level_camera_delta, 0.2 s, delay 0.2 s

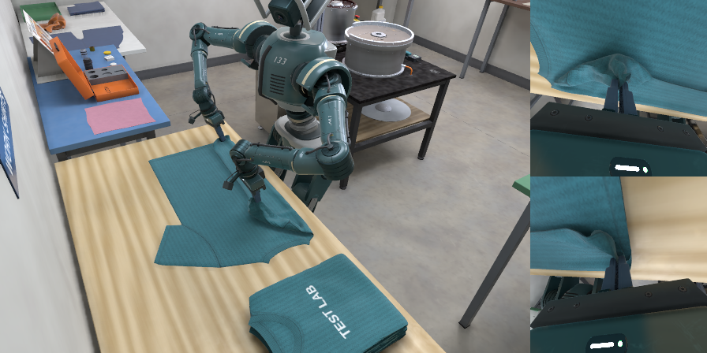R -166 920 1456, 37 93 -7, -48 25 84, 2. L -9 868 1003, 21 97 13, -49 -1 87, 5. Base. Camera 1751, 1 61 79, 100 -2 0

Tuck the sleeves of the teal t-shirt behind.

R502492501503499496498 L501479493502500495501 B500500500
